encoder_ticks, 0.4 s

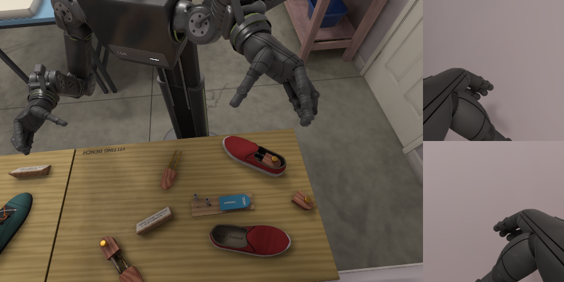R joints 10 20 -15 140 18 -47 92, 482 -71 455, 43 90 -4, 89 -42 15, 81, tips 13 -10 103, 18 89 104, 3 90 105, -11 90 102, -24 88 86. L joints 35 123 -6 135 -124 73 -15, 430 426 659, 96 1 -27, 2 -100 1, 81, tips 13 10 103, 18 -89 104, 3 -89 105, -11 -90 102, -24 -88 86. Torso joints 853. Base. Camera 641 413 918, -47 -17 -87, -29 96 -4
2158,2275,1880,3643,2253,1511,3097,81,13,-10,103,18,89,104,3,90,105,-11,90,102,-24,88,86,2449,3450,1975,3580,635,2876,1876,81,13,10,103,18,-89,104,3,-89,105,-11,-90,102,-24,-88,86,853,0,0,2048

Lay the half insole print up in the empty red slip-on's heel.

2161,2275,1880,3640,2254,1511,3097,81,13,-10,103,18,89,104,3,90,105,-11,90,102,-24,88,86,2447,3449,1974,3576,633,2874,1874,81,13,10,103,18,-89,104,3,-89,105,-11,-90,102,-24,-88,86,853,-54,56,1919
